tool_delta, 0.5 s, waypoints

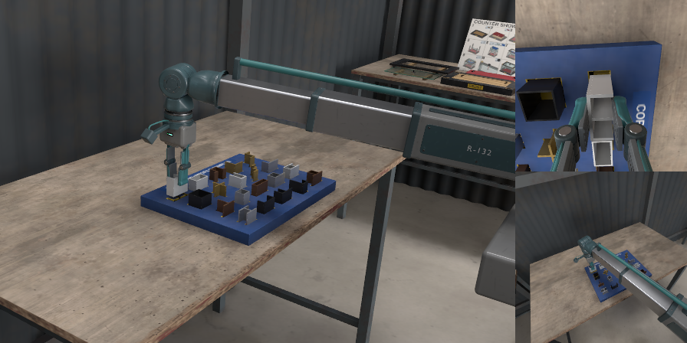R -153 536 1341, 0 100 0, -83 0 56, 21. Base. Camera 1465, 2 36 93, 100 -6 0

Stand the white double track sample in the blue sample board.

R499499505500500499479
